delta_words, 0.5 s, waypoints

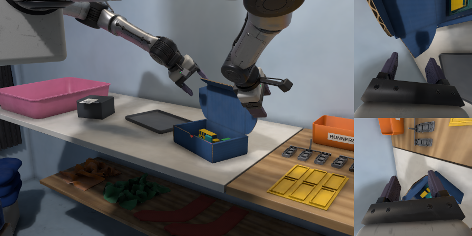R 237 254 1000, 48 71 52, -26 68 -68, 64. L 70 254 1272, 68 71 19, -73 68 8, 64. Base. Camera 431, 0 28 96, 100 1 0

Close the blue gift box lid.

R right 24 away 18 tipnear 1 tipleft 1 L right 28 away 12 tipnear 1 tipleft 2 B500500500
